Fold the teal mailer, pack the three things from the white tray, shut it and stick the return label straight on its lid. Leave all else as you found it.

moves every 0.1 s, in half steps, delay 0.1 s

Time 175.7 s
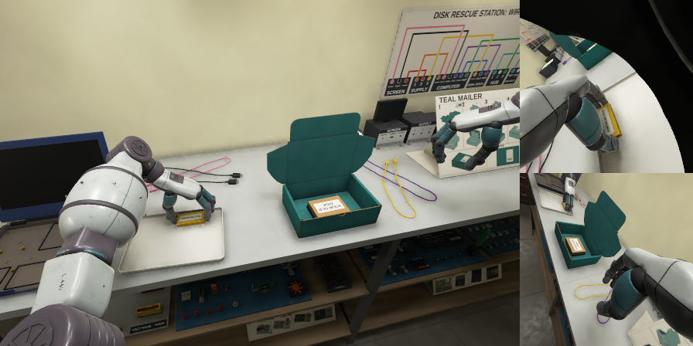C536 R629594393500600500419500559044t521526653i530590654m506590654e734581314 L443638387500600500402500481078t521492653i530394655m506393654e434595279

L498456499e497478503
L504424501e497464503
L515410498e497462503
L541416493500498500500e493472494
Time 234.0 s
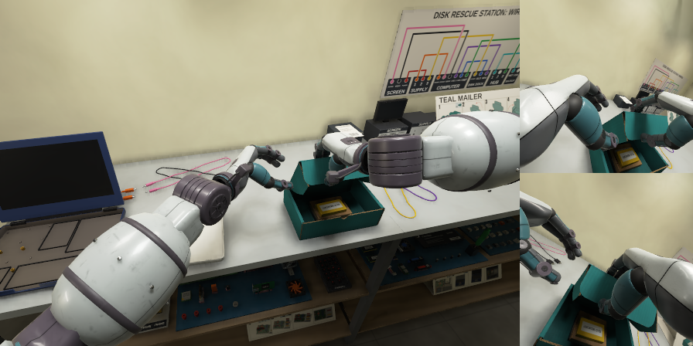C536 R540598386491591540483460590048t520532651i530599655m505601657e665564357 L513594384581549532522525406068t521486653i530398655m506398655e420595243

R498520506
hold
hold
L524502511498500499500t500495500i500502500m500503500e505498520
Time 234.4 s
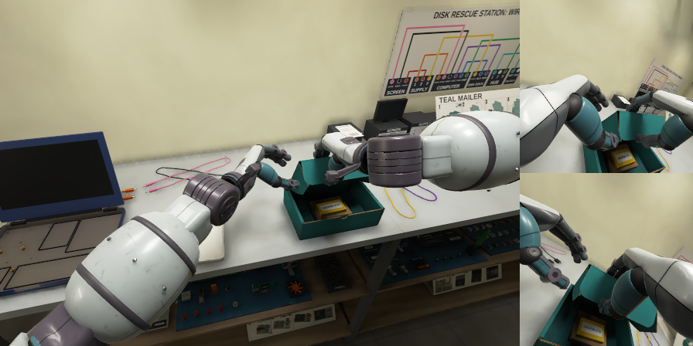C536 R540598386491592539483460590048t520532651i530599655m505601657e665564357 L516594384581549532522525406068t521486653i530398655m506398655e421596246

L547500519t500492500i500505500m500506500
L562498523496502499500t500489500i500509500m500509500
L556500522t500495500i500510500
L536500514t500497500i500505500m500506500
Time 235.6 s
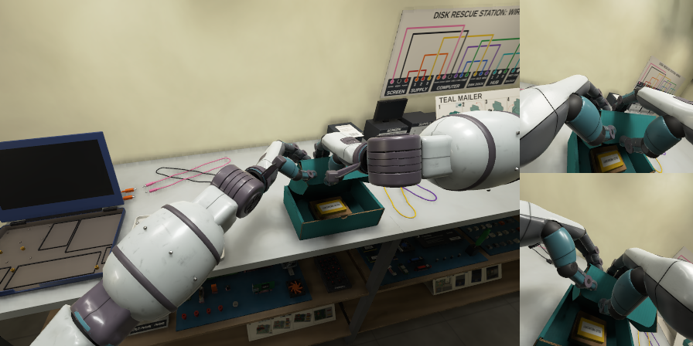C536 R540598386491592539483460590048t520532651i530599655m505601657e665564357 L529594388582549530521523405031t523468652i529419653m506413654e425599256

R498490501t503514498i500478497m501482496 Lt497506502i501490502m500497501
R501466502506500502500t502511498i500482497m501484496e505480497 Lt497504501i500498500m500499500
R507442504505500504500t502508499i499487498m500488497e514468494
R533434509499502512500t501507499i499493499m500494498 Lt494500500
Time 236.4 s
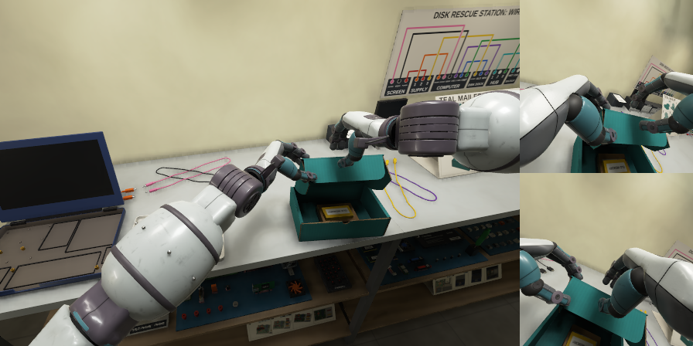C536 R551586389481592534491464593037t522531652i530588654m506589654e680563352 L528594388582549530522522405046t521476654i530411655m506410655e425599256

R557502520488502520500 L497498510t498496499
R519500507 Lt499496499m500503499
Lt499496499
R500500500500500500500 L496500499500500500500t500496499
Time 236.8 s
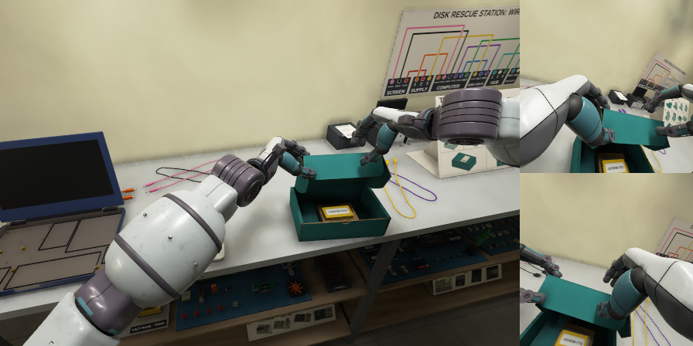C536 R564586394468591527497471596049t521523653i530593655m506593654e697569346 L529593390582551527522516404044t519475653i530411655m506410655e425597259

R524490502
R553480504497502503500 L500500500t500496499
R575482506492508512500e565502460 Lt500496500m500504499
R585496507485516523500 Lt501496500
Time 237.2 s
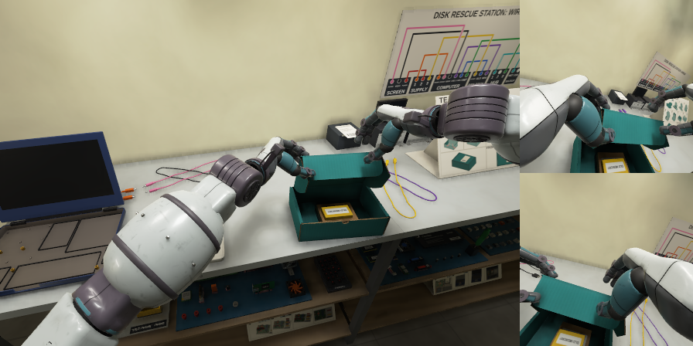C536 R569584394467591526498471596049t521523653i530593655m506593654e701569343 L528593390582551527522516404042t520474653i530411655m506410655e425597259

R583504508484518529500 Lt501496500
R576512508483518531500
R566524508485518531500e565526445
R559534510487518532500 Lt501497500m500504499
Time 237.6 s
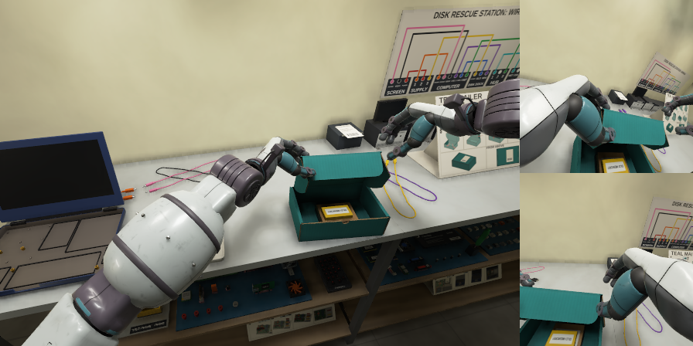C536 R585583395453586522513483598049t521523653i530593655m506593654e716574333 L528593390582551527522516404041t521473653i530411655m506410655e425597259

R546552513491516533500 Lm500505499
R535568516496514536500
R524580519500512537500
R516584519503512536500 Lm500504498
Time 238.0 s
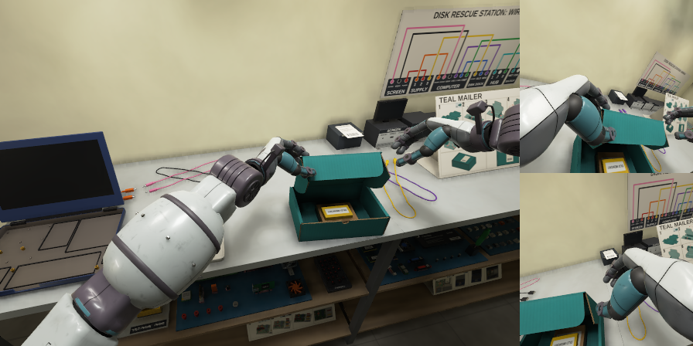C536 R594593398437574523528494596049t521523653i530593655m506593654e728582321 L528593390582551527522516404041t522473654i530411655m506411655e425597259

R492570512504510530500e512544480 Lt499497499
R473550507502506521500e493536502
R464526503501502511500e485520517 Lm501504499
R473510501
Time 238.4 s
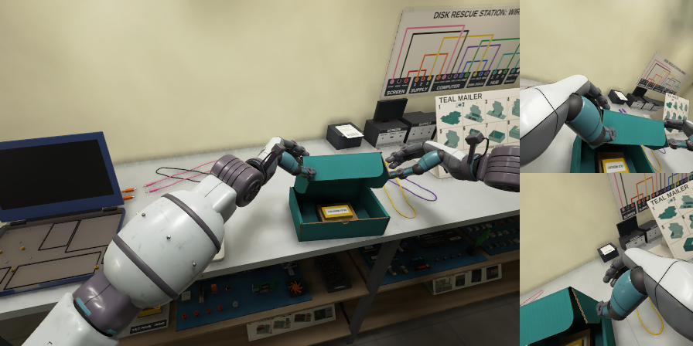C536 R593606401424559528534500594049t521523653i530593655m506593654e731591317 L528593390582551527522516404041t522473653i530411655m505411654e425597259

R478500498
R480500497 L500500500m500503499
R486502498t500499500 Lt498497499
hold
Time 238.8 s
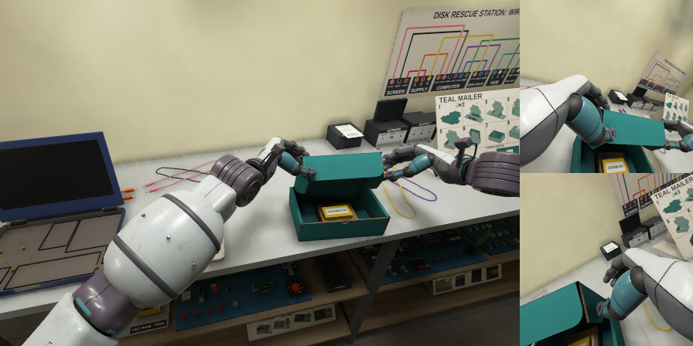C536 R588607401423558528535500594049t521524653i530593655m506593654e728593320 L528593390582551527522516404041t522473653i530411655m506412654e425597259

hold
hold
R499504498 L501504496504508501500m500503500
R500510494t500499500 L501508490508514502500
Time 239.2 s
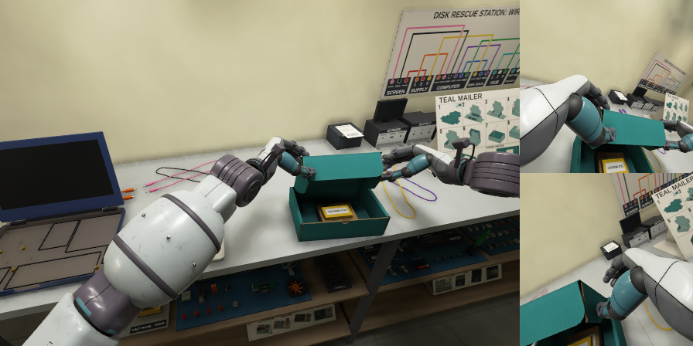C536 R587607400423558528535500594049t521523653i530593655m506593654e727593321 L528593390582551527522516404041t522473653i530411655m506412654e425597259

R500512492 L501508488510518503500t498497500
R500512492 L502510486510518503500t497497500m500502500
R500512492 L504510485510512503500
R500514492 L503512482510506503500
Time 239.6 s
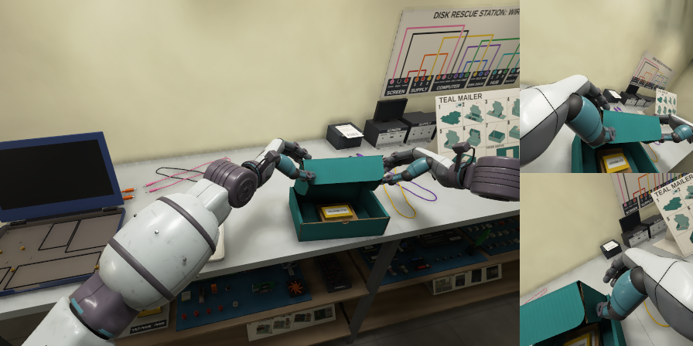C536 R587609399423558528535500594049t521523653i530593655m506593654e728594320 L529594387583551521511522403040t522472653i530411655m506412654e425598257

R500512492 L503514482512502501500t497498500m499501499
R500512492 L503516482512500501500
R500512494 L503516482512500501500
R500512494t501499500 L504518485513500499500t498499500
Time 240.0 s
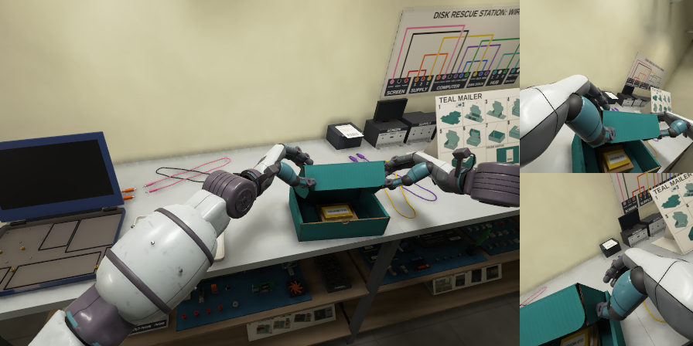C536 R587612397423558528535500594049t521523653i530593655m506593654e728595319 L529596384583551523508530405040t521472653i530411655m505411654e424599253

R500514494 L504518485513500499500m500502500
R500514494 L504518486510500501500
L503512490t498500500
Lm501502500
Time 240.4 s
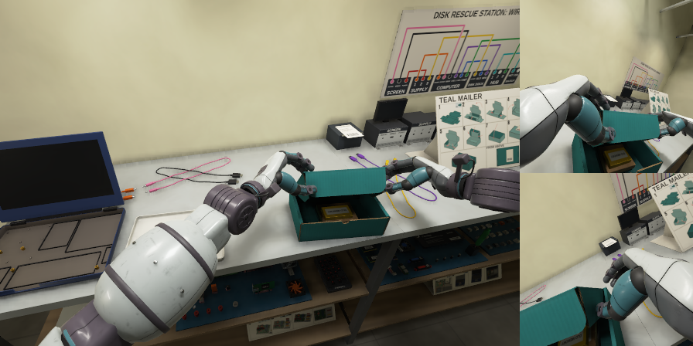C536 R587614396423558528535500594050t521523653i530593655m506593654e729596318 L529599381583549528508538408040t521472654i530411655m505411654e423601249

L502506501
Lt499499499
Rt501500500
Lt499499499
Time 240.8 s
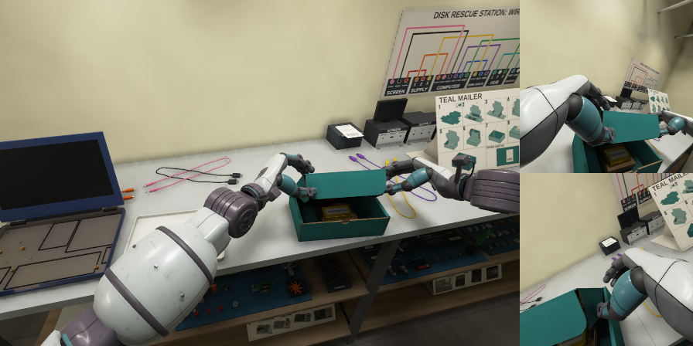C536 R587615396423558528535500594050t521522653i530593655m506593654e729596318 L530599380583549528508539408041t521472653i530411655m506411654e423601249

Rt500501500
R501500502 Lt500499500
hold
hold
R500500500 Lm499502500
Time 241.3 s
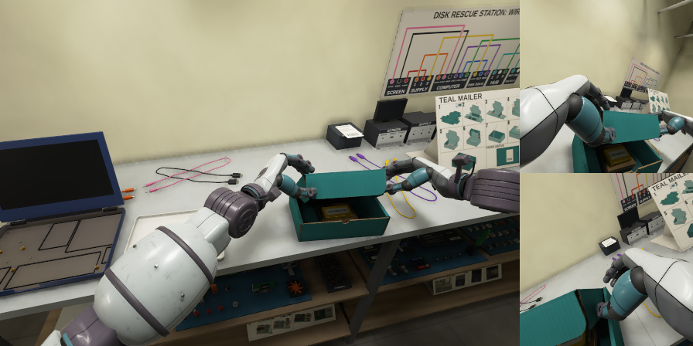C536 R588615396423558528535500594049t521523653i530593655m506593654e729596318 L530600380583549528508539408041t521473653i530411655m506411655e423601249

hold
R510500503t500497500i500503499m500504500
R528498505t501492500i500507499m500507500
R538496512503492497500t500490500i500509500m500509500
R533496522506480491500t500493500e529470471 Lm500501499
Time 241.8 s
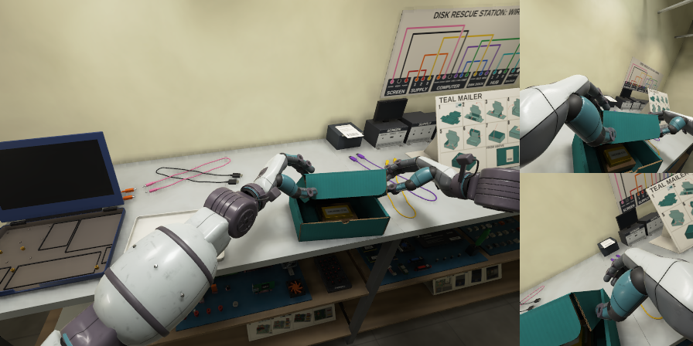C536 R591614396423558528534500594059t522518653i530597654m506598654e731596316 L530600380583549528508539408041t521473653i530411655m505411655e423601249

R523498531508470486500
R510498532509466484500
R502498530509466484500
R498498529511466484500
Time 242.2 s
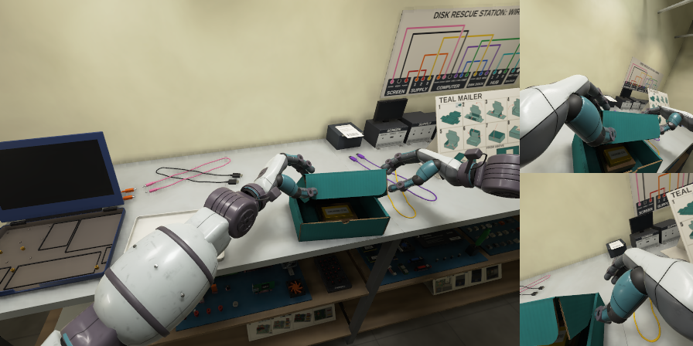C536 R595614402425564516514491599068t521514653i530602655m506602654e735590312 L530600380583549528508539408042t522473653i530411655m505411654e423602249

R496500528511464484500
R496500528511464482500
R496498528511466482500 Lm501502500
R496498528511466484500e483476522
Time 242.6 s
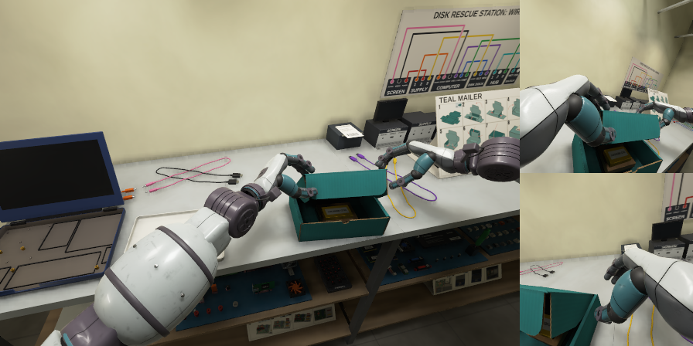C536 R595614407431572503487483598068t521514653i530602655m506602654e733587315 L530600380583549528508539408042t522473653i530411655m505411654e423601249

R497498526509466484500e478476527
R495498526509466484500
R495500526511466482500 Lt498498500
R495500528511466482500
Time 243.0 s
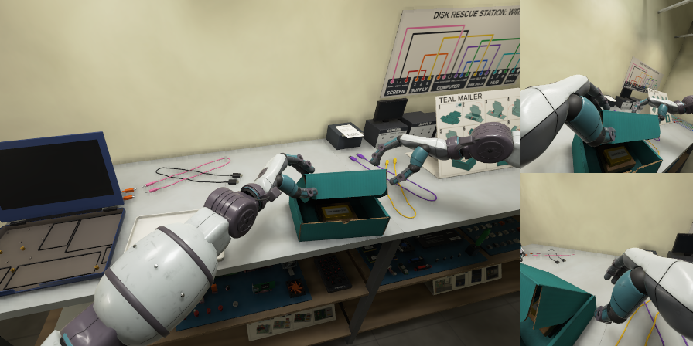C536 R594614411440580493462480590068t521514653i530602655m506602654e729583320 L530600380583549528508539408041t522473653i530411655m506411654e423601249

R495500526511464482500 Lm499502500
R493502525509464484500
R489504524509464484500
R483504522508464486500
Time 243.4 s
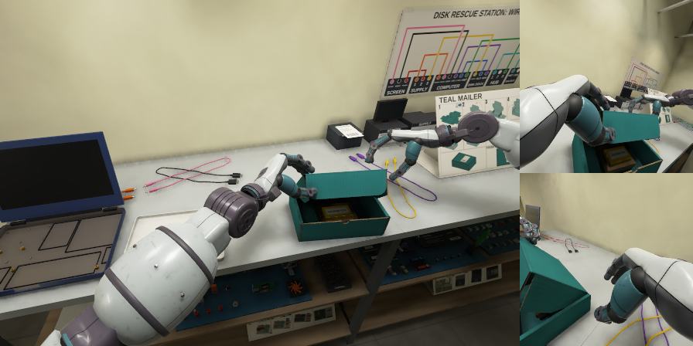C536 R593615416453587486439480576068t521513653i530602655m506602654e722584327 L530600380583549528508539408041t521473653i530411655m506411655e423601249

R474506518508464488500e444502547
R469510516506464487500
R463510513503462488500
R460514510501462490500 Lt499498500
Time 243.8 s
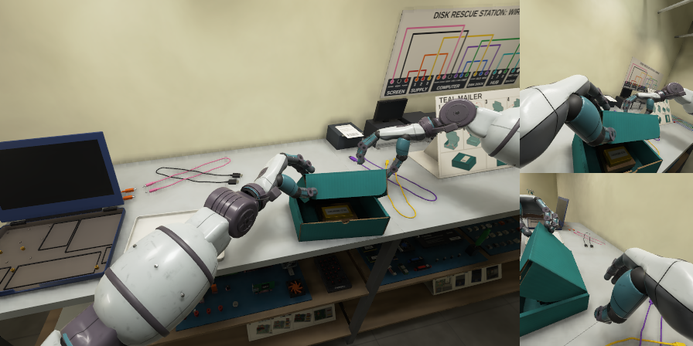C536 R589616420466592480419483557068t521513653i530602655m506602654e711585337 L530600380583549528508539408041t521473653i530411655m505411655e423601249

R456516509501462490500
R454514508501462490500
R454514508501462490500e413494545
R454514508501462490500e410490542 Lm501502499
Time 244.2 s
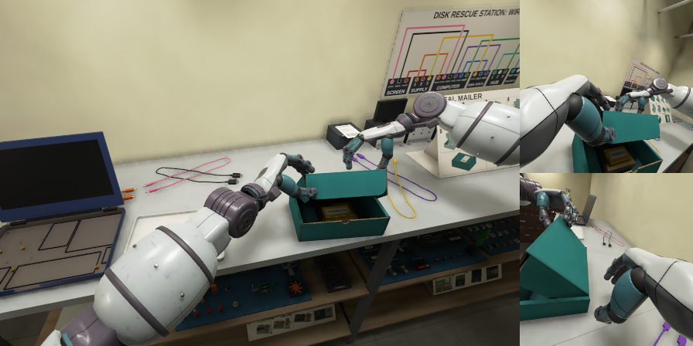C536 R580620421479594472406488532068t521513653i530602655m506602654e695587346 L530600380583549528508539408041t521473654i530411655m505411655e423601249

R455514506501462490500e404490540
R453516506501462490500e399492537
R445518504501462490500e392490533
R430520499501462490500e381492527
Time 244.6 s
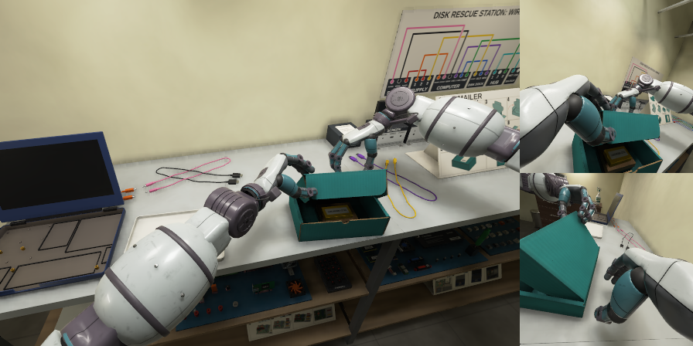C536 R571623422493595469400494505068t521513653i530602655m506602654e676585355 L530600380583549528508539408041t521473654i530411655m506412654e423601249

R411520490500470492500e384494522
R397522482502484494500e403498515 Lm499501500
R397524474e429506508 Lt499498499
R405520470e445508504
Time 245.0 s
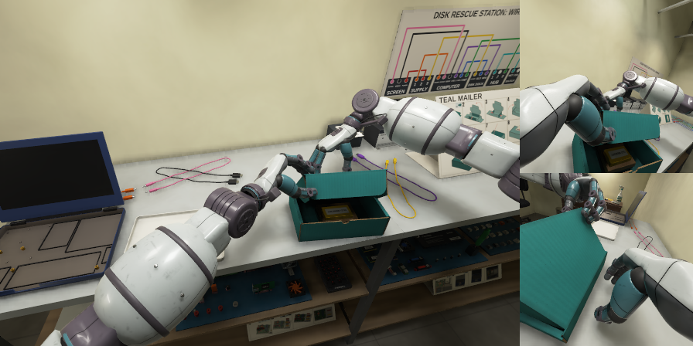C536 R553627419503595469401499488068t521513653i530602655m506602654e653584359 L530600380583549528508539408041t521473654i530411655m506411654e423602249

R430518468e468512502
R465510476e496506501
R494504484
Lt499498500
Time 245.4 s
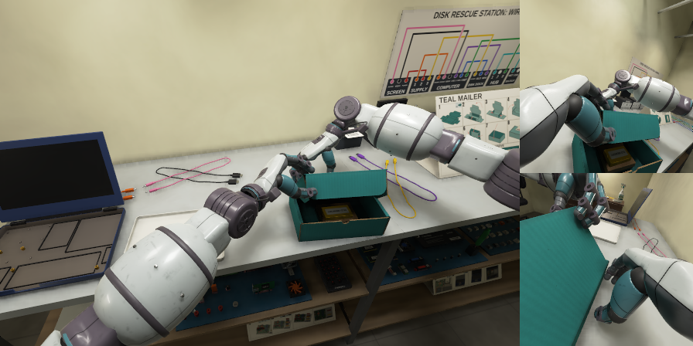C536 R541630413503595469401500488068t521513653i530602655m506602654e645586360 L530600380583549528508539408041t521473653i530411655m506411654e423601249

R501500498
L499502502
hold
hold
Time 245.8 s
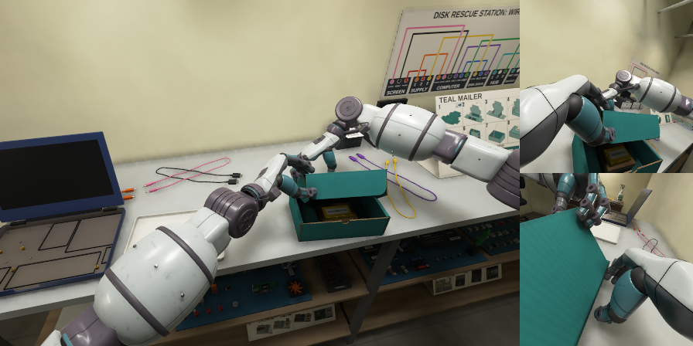C536 R541630413503595470401499488068t521513653i530602655m506602654e647586360 L530600380583549528508539408041t521473653i530411655m505411654e423601249

L502510499506500500500
L505518495510500501500m501502500
L506528491512500501500
L505530489512500501500e500514485
L505536489513500499500e500518484
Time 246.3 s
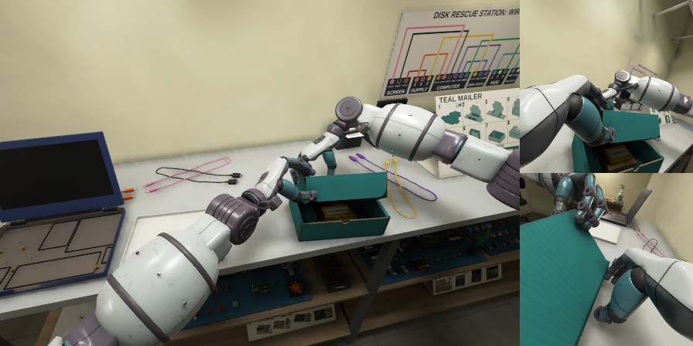C536 R541630413503595470401499488068t521513653i530602655m506602654e647586360 L530602379582548531508544411041t521472653i530411655m506411655e423603247

L505534489515500500500e502524484
L505536489515500500500m499502499
L503536488514500502500
L503534490512500501500
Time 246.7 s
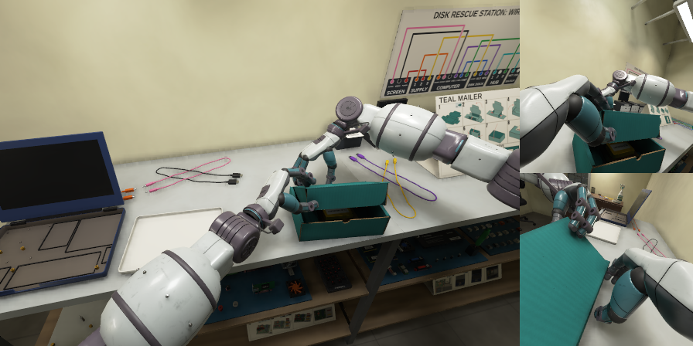C536 R541630413503595470401499488068t521513653i529602655m506602654e647586360 L531608377582545535508553415042t522473653i530411655m507411655e423607244

L502526494510500501500
L501516498
Ri501501499 Lt499496500m499503500
L501504502t499495500
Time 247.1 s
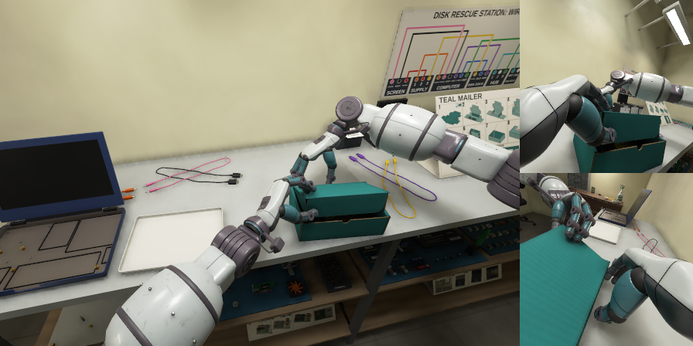C536 R541630413503595470401499488068t521513653i529602655m506602654e647586360 L531612375582543538507559420043t521475653i530411655m506410654e424612241

Ri501501500 Lt500495499
Lt500494499
L501504502m500504500
L502510501501498498500t501494499
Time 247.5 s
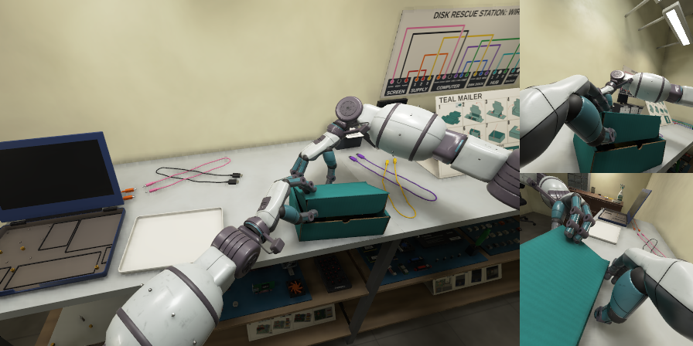C536 R541630413503595470401499488069t521513653i530602654m506602654e647586360 L531612375582543539507559420043t520474653i530411655m506410655e424612241

L503516497t501493499
L504520493494498498500m500504499
L503514488484500500500
L504510485474500497500m499505499
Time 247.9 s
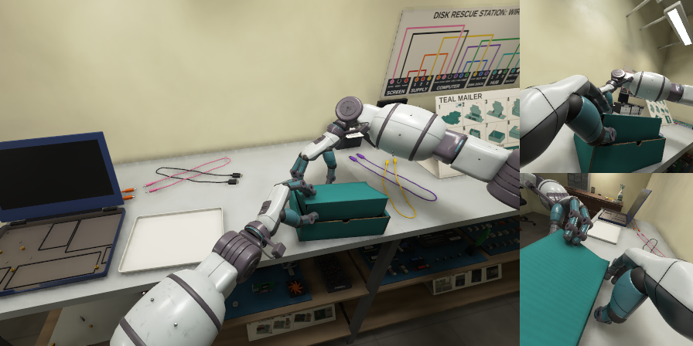C536 R541630413503595470401499488069t521513653i530602654m506602654e647586360 L531615374582543539508558419042t521473653i530411655m506410655e425617239

L502504484468500497500t500494499m499506498
L502508484466500497500m500508498
L499510487466500497500t500498500e490466506
L501518490469502498500t500503501
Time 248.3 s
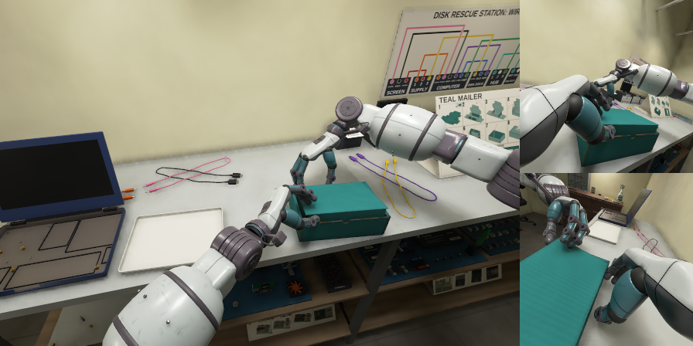C536 R541630413503595469401499488069t521513653i530603654m506602654e647586360 L532617370583548529510538408035t521468652i530411655m505413654e424614238

L500522492475502499500t500505501
Ri500500501 L502524492482500499500m500501499
L502520494488500499500
Ri500499500 L501516498494500500500m500499500
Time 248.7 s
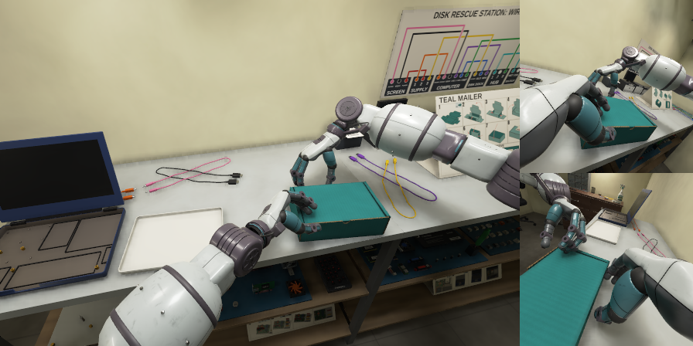C536 R541630413503595469401499488069t521513653i530603655m506602654e647586360 L532621368584551520510523403039t521472653i530411655m506414653e423610239

L500518500
Lm499500501
Lm498500501
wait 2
R502494515500498500500t500504500i500497500m500497500 L498498501t500495500i500504500m498501501
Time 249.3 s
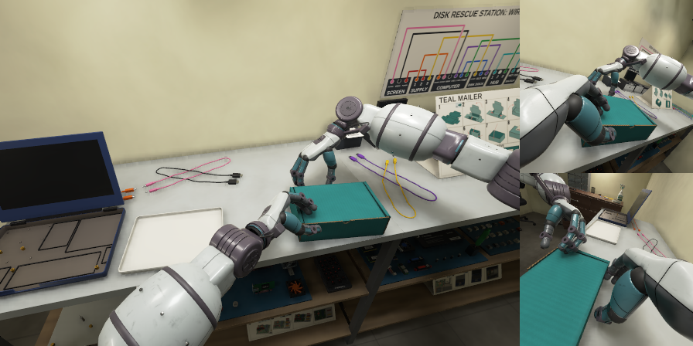C536 R541630413503595470401499488069t521513653i530602655m506602654e647586360 L532621368583551520510523403040t521472653i530411655m507412653e423610239

R507482527t500508500i500493500m500493500 L495478503t500492500i500508500m498505501
R520452532t500510500i500490500m500490500 L492452508498506506500t500489500i500510500m499508501
R534428528t500511500i500489500m500489500 L491434512501512511500t500495500i500506500m500510500
R551416533504508501500t500510500i500489500m500489500e527456499 L491446516503518518500t500496500i500506500m500505500
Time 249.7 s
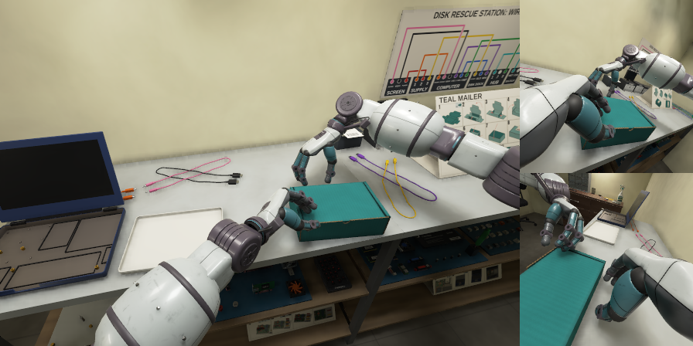C536 R543626417503595469401499487056t521520653i530596655m506596654e644584360 L531617368583553518508522403027t521465654i530418655m505417654e423609240

R558428537508518502500t500509500i500489500m500489500e552460498 L492470521504524522500t500500499i500502500m500501500
R560454545510528503500t500509500i500494500m500495500e570472494 L493484525506528524500t500493498i500505498m500501499
R553482550511534505500t500503500i500495500m500496500 L493490527507530527500t500499500i500501500m500502500
R548496551513538506500t500503500m500498500 L493492527507530527500t500499500i500502500m500501500
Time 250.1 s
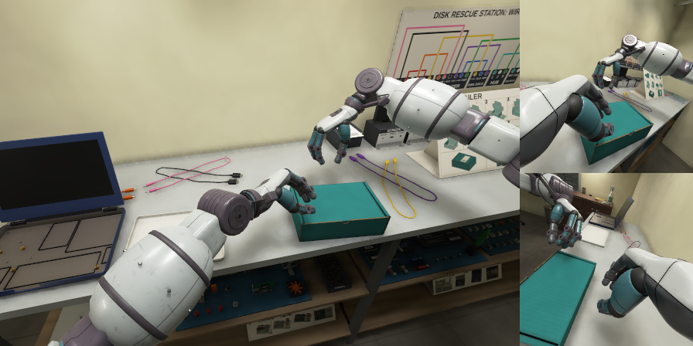C536 R554611425499596474400498498031t522531653i530583655m506583654e653576360 L529610372577564508489525404018t522461653i530424654m505422654e424606248

R545498548515538506500i500497499m500499500 L493490525507530527500t501493498i500506499m500503499
R544498543515536506500t500508498i500494498m500497499 L494490521505528526500t500501500i500499500m500501500
R544500543515536506500t500502500i500501500m500499500 L494492521505528526500t500498500i500501500
R542502543515536506500t500503499i500499500e567494481 L496494524505528526500t500495499i500503499m500502500
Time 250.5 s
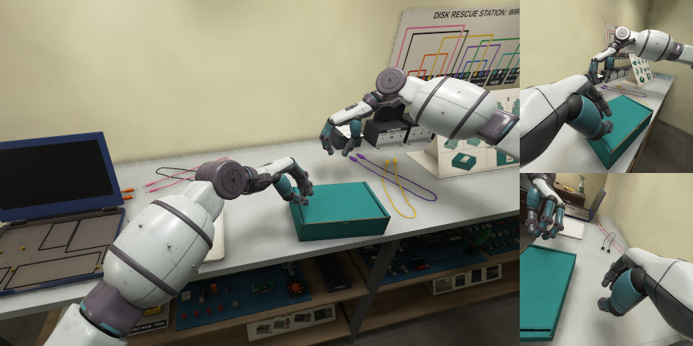C536 R563610435489598484403494524024t522535653i530579654m506581654e668577357 L527608376564577496465525410009t522456652i530428654m506424654e428606261

R542502545513538506500t500497501i500503501 L496494524507528527500t501489497i500507498m501504499
R542500545513538506500t500498501 L496492522507528529500t499503501i500497500m500500501
R540500542515536504500 L495490519507528529500i500494502m500498501
R540502542515536504500 L496492522505530526500
